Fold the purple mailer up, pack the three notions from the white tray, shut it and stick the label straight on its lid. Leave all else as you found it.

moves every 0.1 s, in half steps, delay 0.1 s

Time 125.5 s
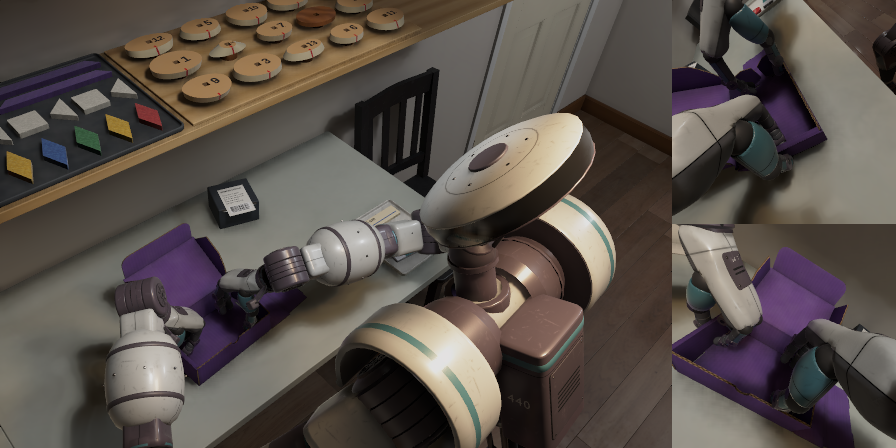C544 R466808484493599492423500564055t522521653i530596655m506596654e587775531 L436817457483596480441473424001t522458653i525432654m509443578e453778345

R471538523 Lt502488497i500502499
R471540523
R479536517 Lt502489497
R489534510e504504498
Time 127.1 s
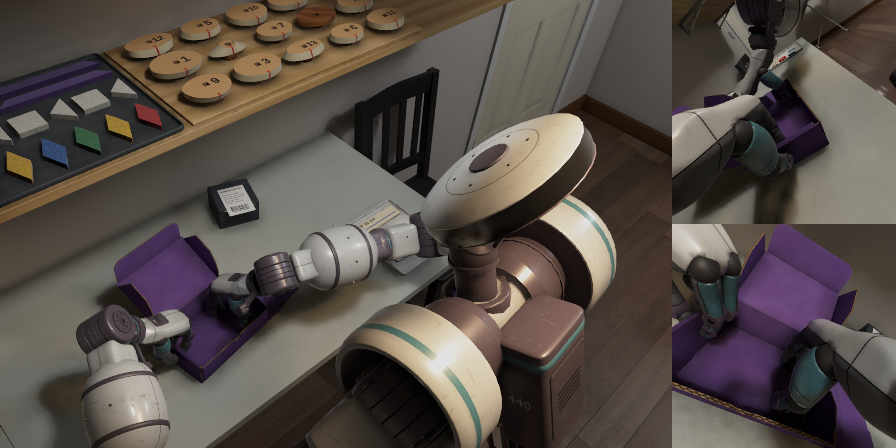C544 R460816489492599493423499564055t521520653i530596655m506595654e586776529 L435812456508599511440514421000t523455652i525431654m509446589e459781335

L498498501t503470487
R503524501 Lt503470487i505529486m500500496
Rm500504502 Lm500500496
Rt501499500m500504503
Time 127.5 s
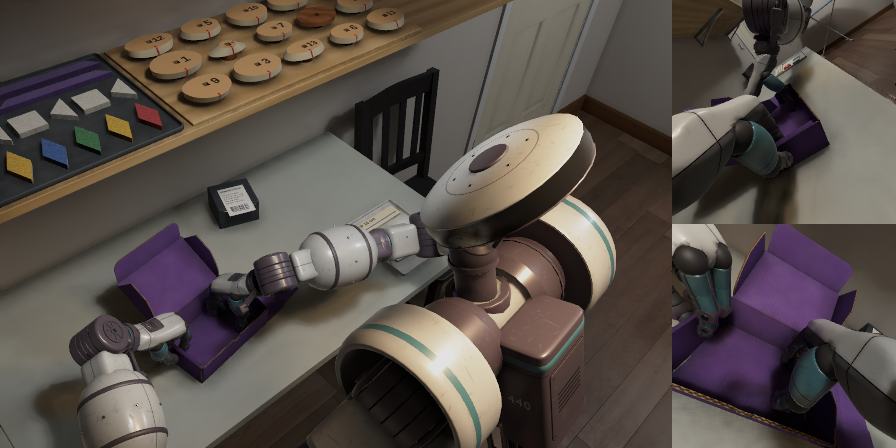C544 R460816489493599493423499564055t521520653i530596655m506595654e586776529 L435812455511598515440519422000t522454652i525431654m509446584e461782334

Lm500500497
Rm500505503 L499504503
L499512503498500501500m500499498
L499520503
Rt501500500m500506502 L499526503
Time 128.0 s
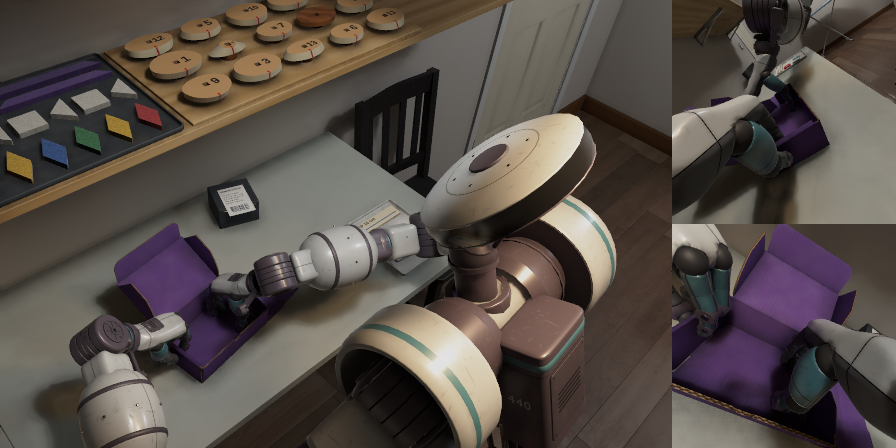C544 R460816489492599493423498564055t521520653i530596655m506595654e586776529 L435812455511598515440519422000t522454652i525431654m509445580e461782334

Rm500506502 L499534503
L498540505
L500540504
hold
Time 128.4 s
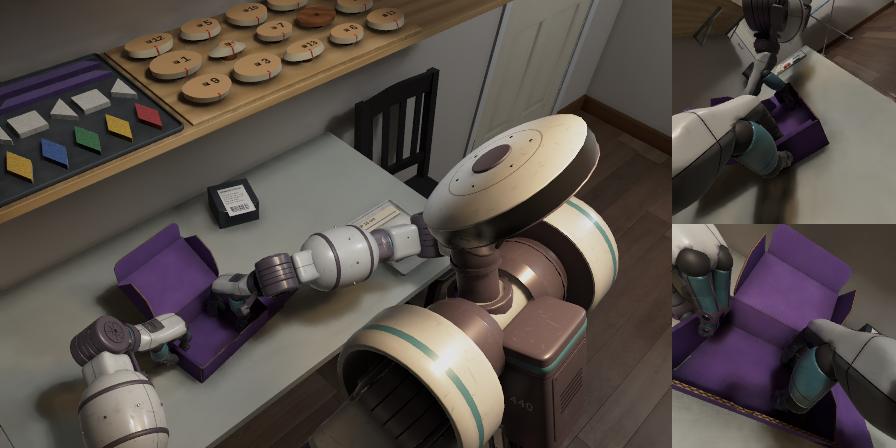C544 R460816489492599494423498564054t521521653i530596655m506596654e586776529 L435812455510598516440519422000t522453651i525430654m509445580e461782334

Rt501497501
hold
Lt503475489i505527487m500499499
L501542506496502502500t502479492i504523490
Rt501496500 L501544506495502503500t501483494i503519492
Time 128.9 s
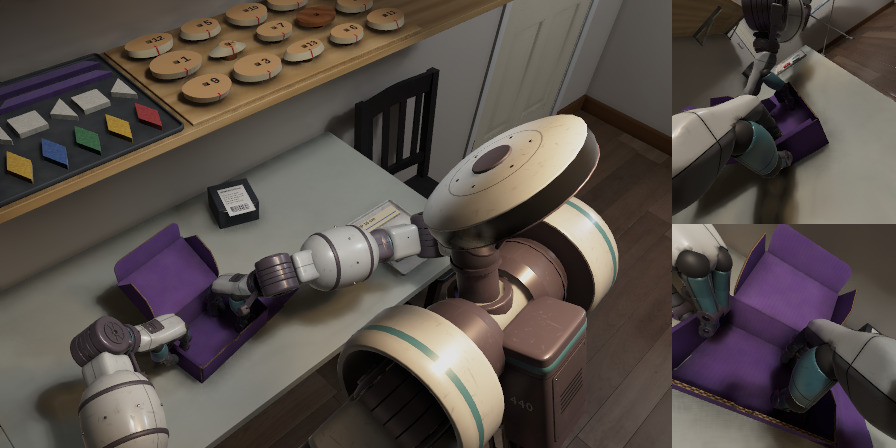C544 R461816489492599493423498564054t521522653i530596655m506597654e586776529 L435813455510598516440519422000t522452651i525430654m509444579e461782334

Rm500505503 L501544506496500500500t501485495i503517493
Rt501496500 L500544504t501486496i503515495
L500548504t501487496i502514495
Rt501495501 L497552504t501487496i502512496
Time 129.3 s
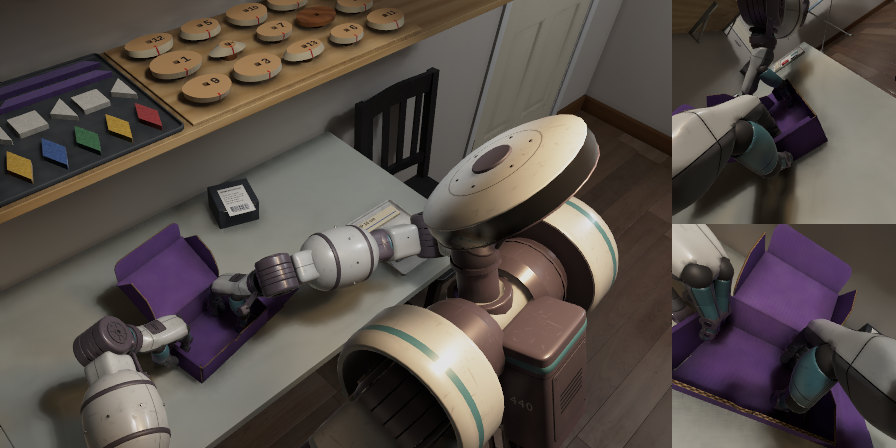C544 R461816489492599494423498564055t522521653i530596655m506596654e586776529 L435815455509599514440517422000t522454652i525430653m509443577e462783334

Rt501495500m499505502 L497554504t501487496
L497556504t501487496i502511496e517518507
Lt501488496
L498554501t500490498i501507498m500501502
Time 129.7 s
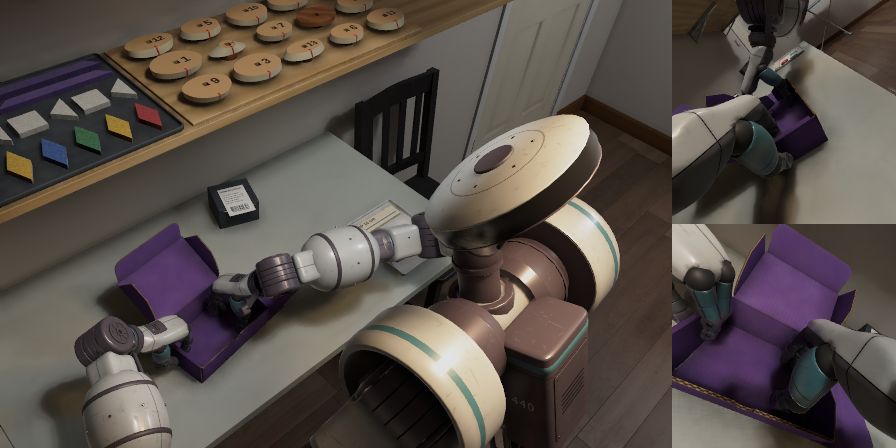C544 R461816488492599494423497564056t522520653i530596655m506597655e586776529 L435815456508599515440516422000t522455652i525431653m509443576e462783335

Rt500497501 L498540501490500498500t500496499i500502499m500500501
Rm499504502 L499524503487500502500t500499500i500499500
R497524504496500497500m499504502 L499510503t500500499i500499500
L498496501495500498500t500499499
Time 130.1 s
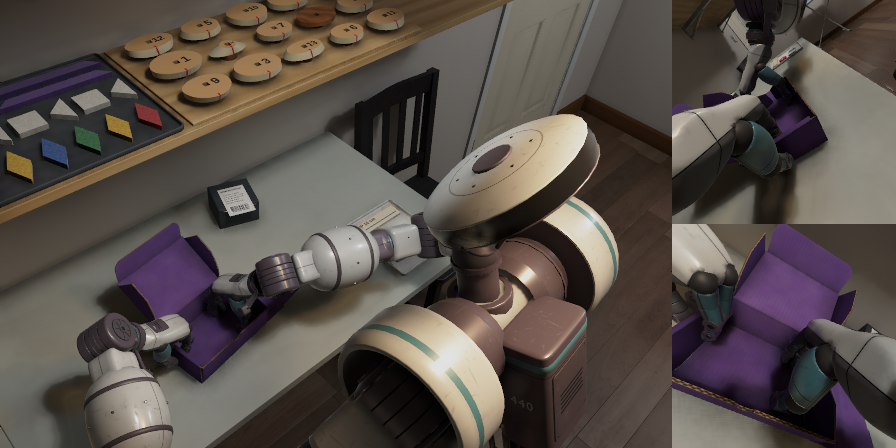C544 R460816489492599494423498564057t522518653i530596655m506596654e586776529 L435815456505599511439512422000t522457653i525430653m509443575e461783335

Rt500499500 L498488501
L499486503t500502500i500498500m500500502
Rt500501500m500506502 Lt500506500i499493500m500502503
L498502501t500510501i498489501m500501504
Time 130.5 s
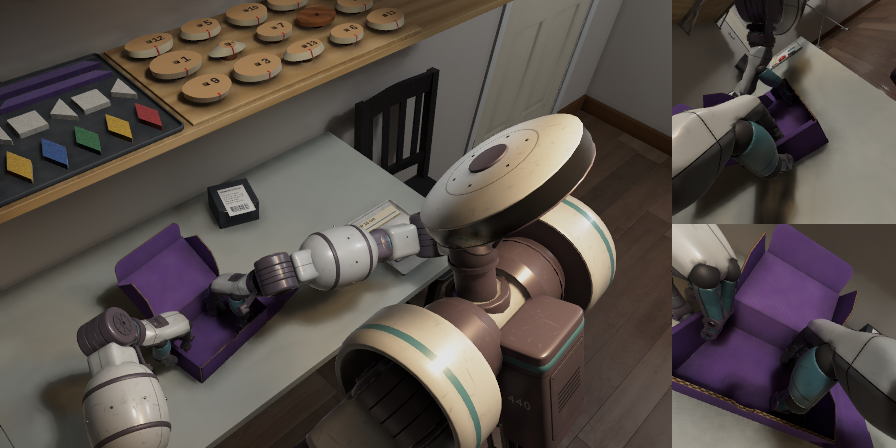C544 R460816489492599493423498564058t521517654i530596655m505595654e586776530 L435813456506599509439511421002t522458652i525429654m509443577e460782336

Rm500507502 Lm500501506
Rt500502500 Lm500501510
L498504501t500501500i500498500m500501505
Rt500503500 Lm500500503
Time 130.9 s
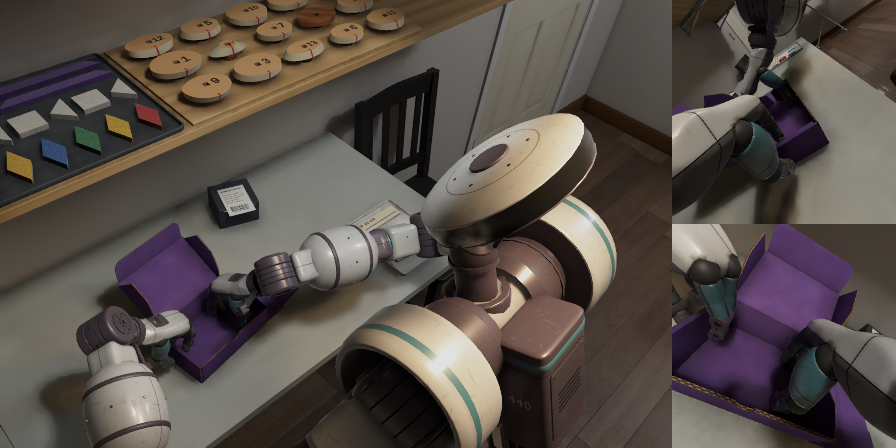C544 R460816489492599493423498564057t521517653i530596655m505595654e586776529 L435812456506599509439511421016t522467653i523418655m509445584e460781336

L497506504m500500503
Rt500504500m501507503 L497508504m500500503
Lm500500503
Rm501508503 Lm500500503
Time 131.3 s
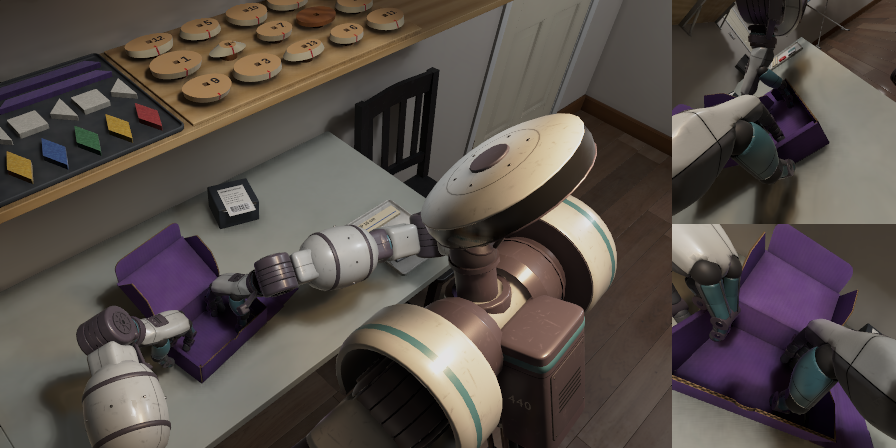C544 R460816489492599493423498564057t521518653i530596655m506595654e586776529 L435812456506599509439511421016t522467653i523417655m509445589e460781336

Rt500505499m500508502
Lm500500502
R500512500t499501500i500504500m500512502 L498500501t499503500i499497500
R501490497496496497500t500499500i500505500m500514502 L498492501496498502500
R500454496496494497500i500503500m500513502 L498480501495498503500t499504500i499496500
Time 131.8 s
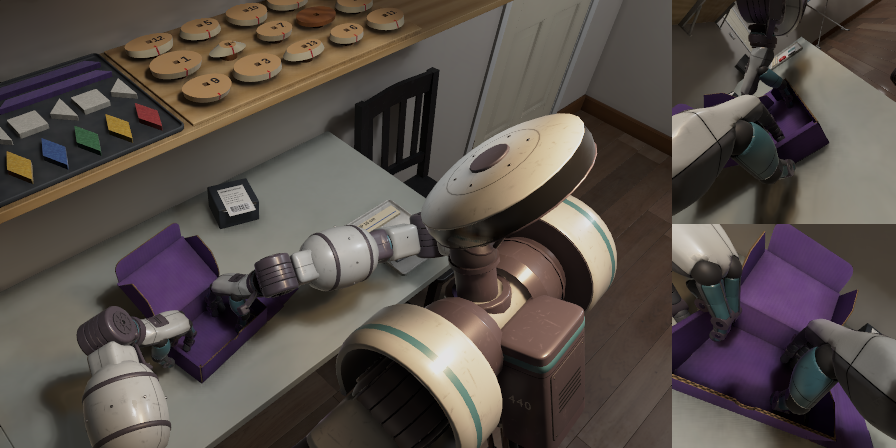C544 R460816489492599494423498564056t522520653i530597655m506597654e586776529 L436812456506599509439511421016t522467653i523416655m509446592e460782336

R501416493497494499500t500494500i500504500m500506500e482468522 L500468500494498505500t500504500i499496500
R514406502498484501500m500496499e503454537 L505460497490496507500
R533422526497466504500t500493500i500506500m500497498e548446554 L508454498488494508500t500505500i499495500
R548446552494448505500t500496500i500503500m500497499e594436567 L510460506490488507500t500503500i500498500
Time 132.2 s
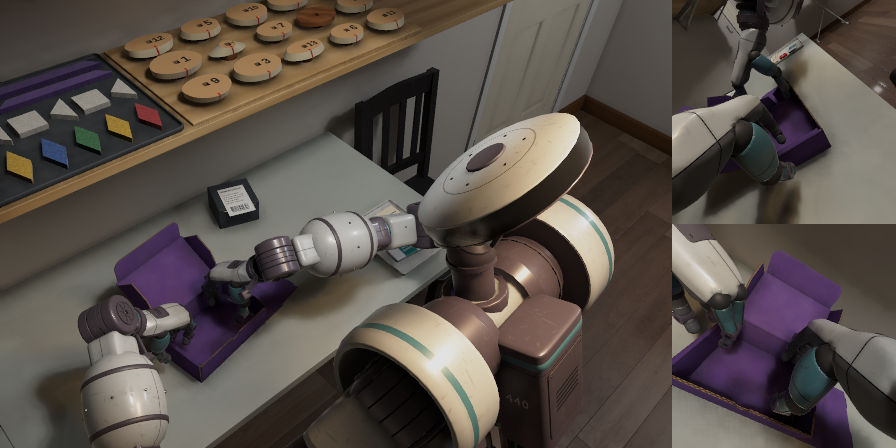C544 R461802488493599492419499559070t521515653i530602655m506609656e584770534 L435806456502600504441505420024t521472653i522412655m509445593e457779336

R562466570492436506500t500494500i500505500m500503499e623426570 L514478515495476503500t500505500i499495500
R562478574492434506500t500492500i500507500m500506500 L517488521498470501500t501502500i500498500
R555492569494436505500t500491500i500509500m500508500 L518496518500468500500t501505500i500495500
R541502560496442506500i500506500 L515498517502470499500t500502500i500498500
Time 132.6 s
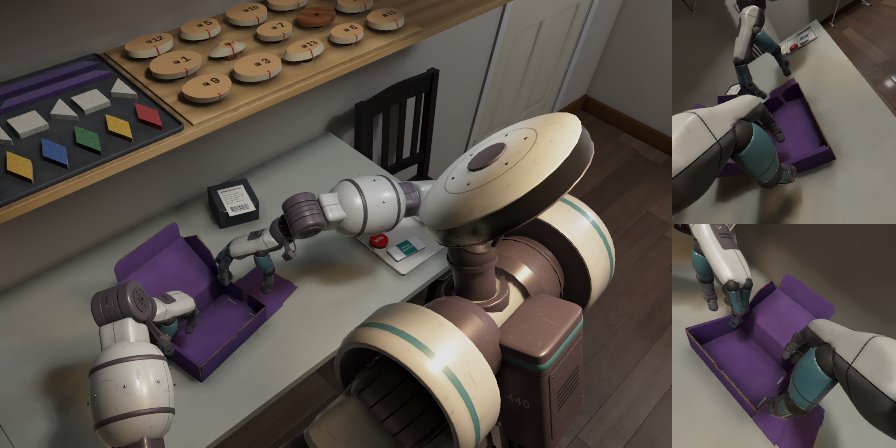C544 R473793500494599487402497520080t521508653i530608655m506609654e606756547 L438800458499600499453499412030t521477653i522407655m509445593e456778337

R532512555498446505500 L513500518502472499500t500505500i500496500
R529520553502448504500 L513500518500474500500t500502500i500499500
R529526553502448504500 L513498518500474500500t500505500i500495500
R526528552502448504500 L515498517502474499500t500507500i500493500
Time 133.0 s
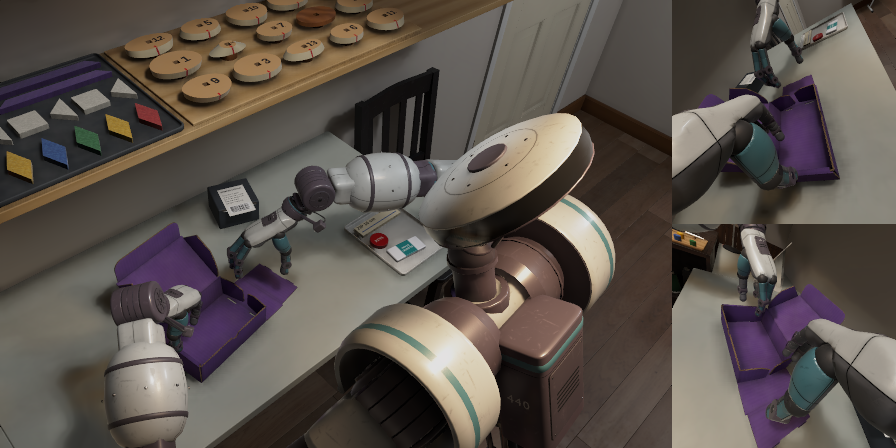C544 R480794511496599485402493480092t521502653i530614655m506614655e617746552 L441799462499600499473499404036t521481653i522403655m509445593e459781337

R525530550504448503500 L515498517503474501500t500508500i500492500
R523530546504450503500 L516498519501472502500t500501500i500499500
R524530544504452503500 L520498521500468500500t500502500i500499500
R517524534504464503500 L520498521502468499500t500503500i500497500
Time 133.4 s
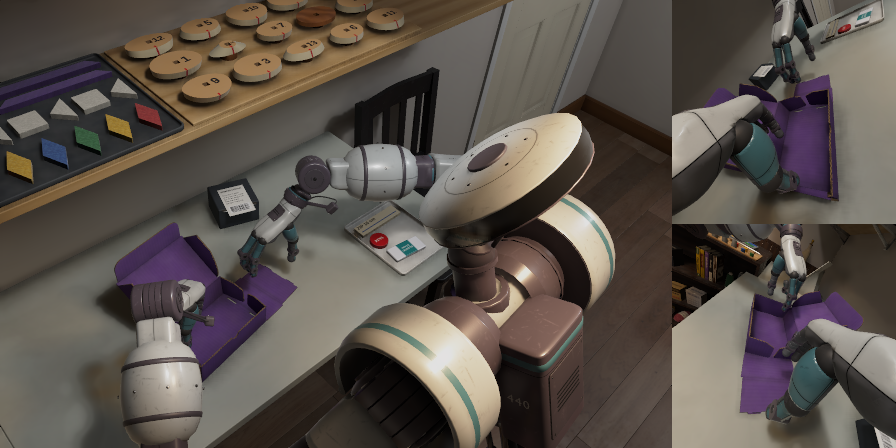C544 R486800522498599487417491445092t521502653i530614655m506614655e618745553 L444798466499600500493500400046t521487653i522396655m509445593e462784339

R509512518 L516498519501474502500
R502504504499496498500 L511498512501482502500
hold
L503502501500498500500
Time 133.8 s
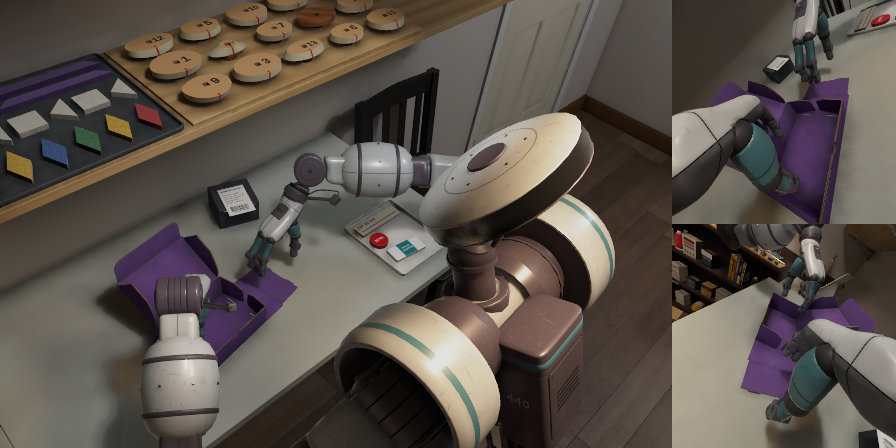C544 R488803526499599487427490432092t521502653i530614655m506614655e616746552 L447797470499600500512500401050t521490653i522394655m509445593e465788343

R500500500 L500502500
hold
hold
R502502499
R504500498 L502500499
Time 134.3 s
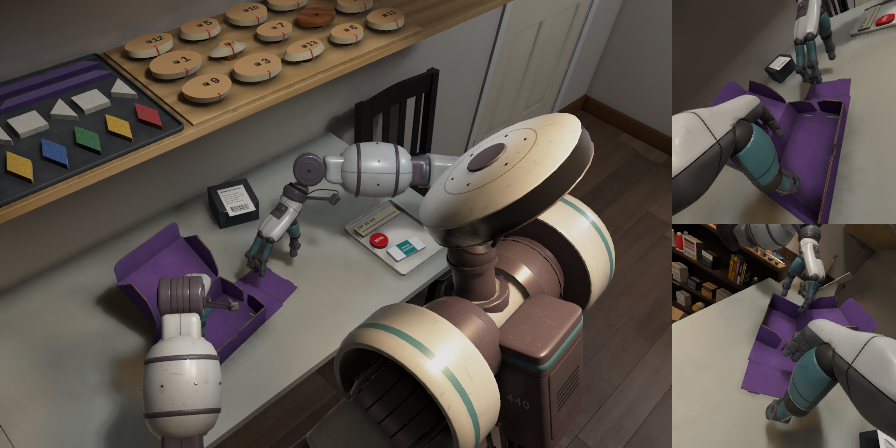C544 R488802526499599487427491432092t521502653i530614655m506614655e616746552 L447797470499600500513500401050t521490653i522394655m509445593e465788343

R506500499
L502500499
hold
hold
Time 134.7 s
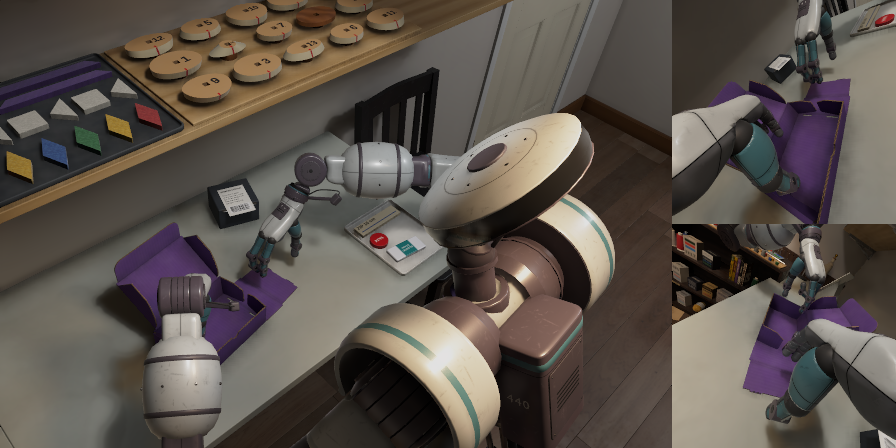C544 R489802526499599487427491432092t521502653i530614655m506614655e617746552 L448797470499600500513500401050t521490653i522394655m509445593e465788343

hold
hold
R499500498e498526487
Re498546479
Re498552474
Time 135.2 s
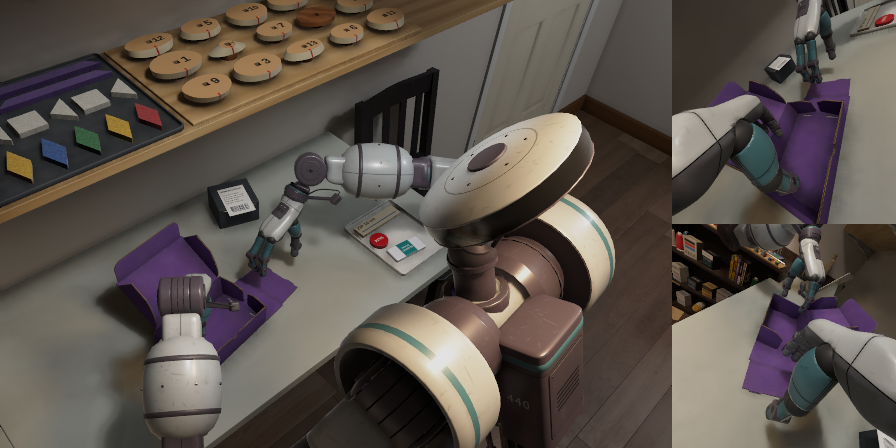C544 R489802526499599487427491432092t521502653i530614655m506614655e617748551 L448797470499600500513500401050t521490653i522394655m509445593e465788343

Re495550473
Re495548471
Re494546474
R500502500
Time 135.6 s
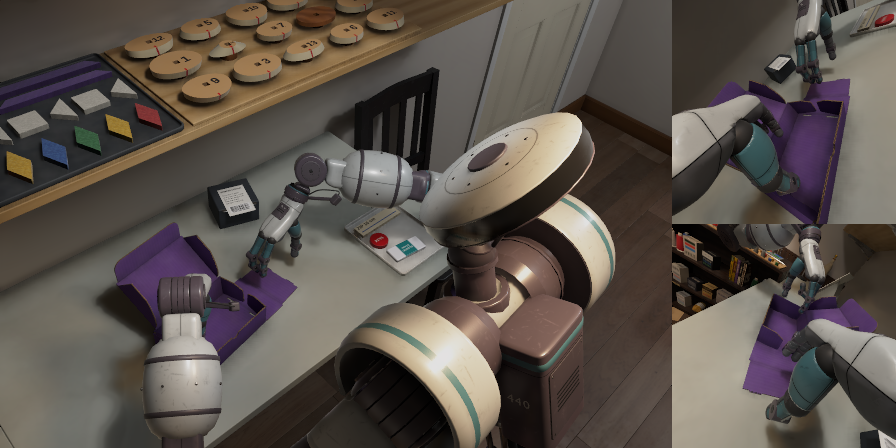C544 R489802526499599487427491432092t521502653i530614655m506614655e616759546 L448797470499600500513500401050t521490653i522394655m509445593e465788342

hold
hold
R500500500
hold
hold
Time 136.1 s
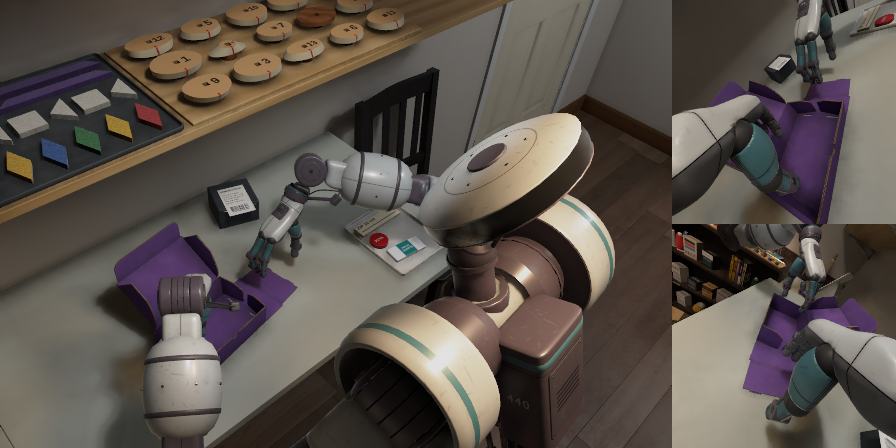C544 R489803526499599487427491432092t521502653i530614655m506614655e616762544 L448797470499600500513500401050t521490653i522394655m509445593e465789343

Rt500499500i499502500m500496499
Rt500495500i497507500m500474492
Rt500489500i494511499m501453472
Rt500487499i493512498m502450454
Rt501490498i495508498m502468454
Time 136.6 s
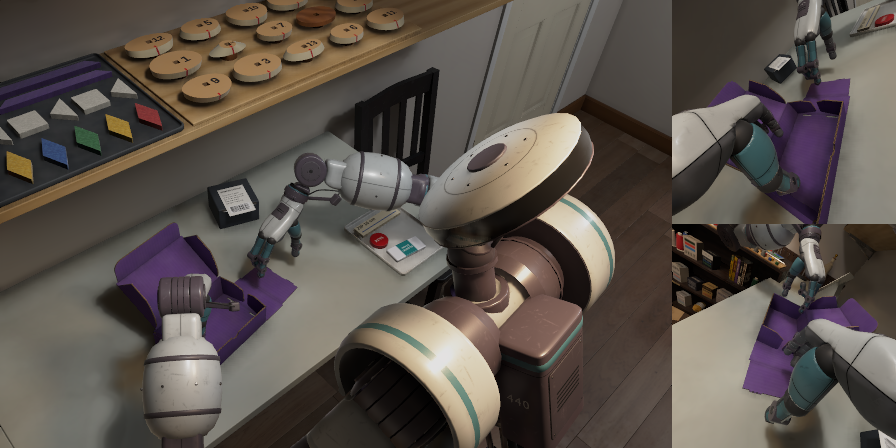C544 R489803526499599487427491432087t521496653i527621655m506586644e616762544 L448797470499600500513500401050t521490653i522394655m509445593e465789343

hold
Rm501496488
Rt500499500m500499493
Rm500500494
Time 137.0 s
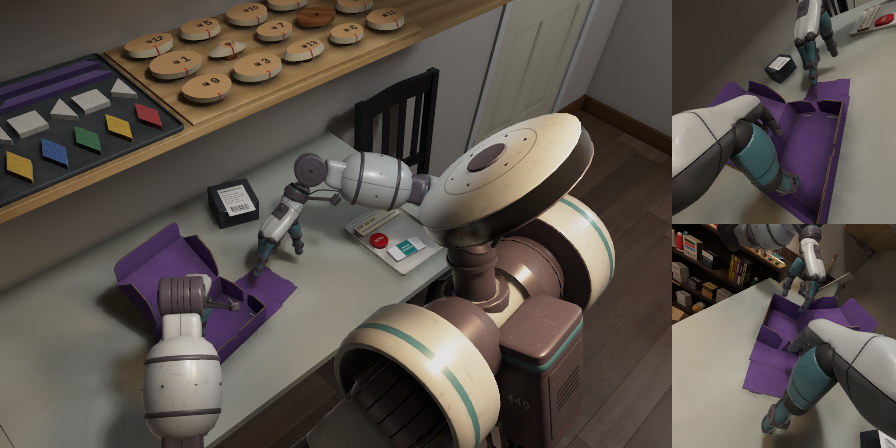C544 R489802526499599487427491432085t522486652i522629653m508554599e616762544 L448797470499600500513500401050t521490653i522394655m509445593e465789343

hold
hold
hold
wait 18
R500502500t500503501i500497501 L499522503
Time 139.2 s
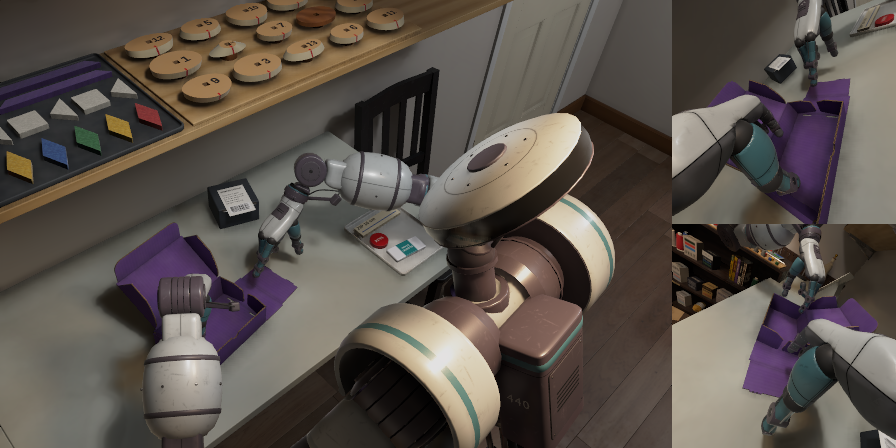C544 R489803526499599487427491432085t522486652i522629653m508554593e616762544 L448797470499600500513500401050t521490653i522394655m509445593e465789343

Rt500502501i500494502 L498544505
R500504500503498501500t500504501 L499564507e528520493
R500504500t500504501i500495501 L498568505500502500500e529520492
R500504500500498500500t500506500i500496500 L499568503
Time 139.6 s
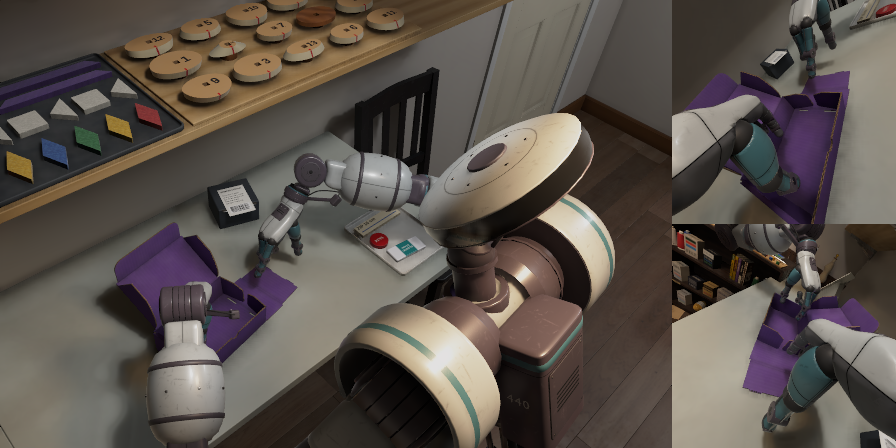C544 R489803526499599488428491432079t522489653i522624655m508554593e616762544 L447807471499600500513500401050t521490653i522394655m509445593e468791342

R501506502500498500500t500506501i500496501 L498558501
R499506503501498502500t500516502i500485502m500500497 L498542501
R500506500501498502500t499501500i499498500m501500500 L499530498
R500506500501498502500t499502499i499500498m500500501 L500522500
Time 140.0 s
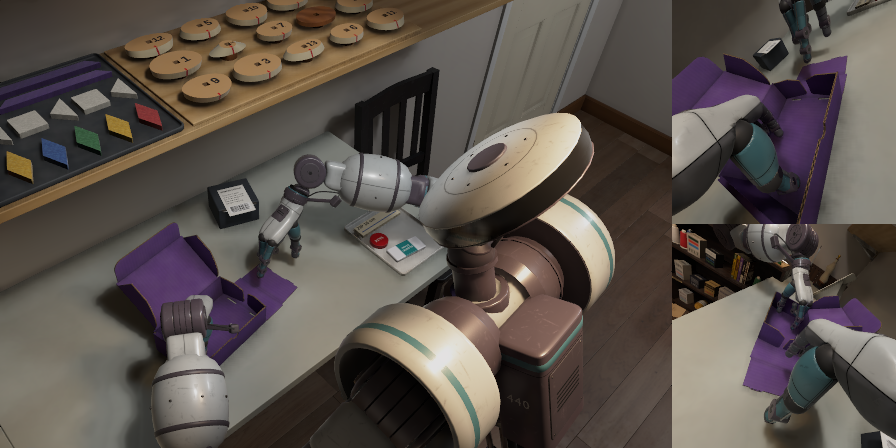C544 R489804526499599489428491431062t522501655i522613656m508554591e616762544 L447818471499600499512500401050t521490653i522394655m509445593e473793340

R500506500500496500500t500498499i500504498 L502524499
R498510501500496500500t500502499i500498499 L500526500
R496510502t500504500i500495500
R497510504503498501500t500504500i500494500 Lt501500501i500499500
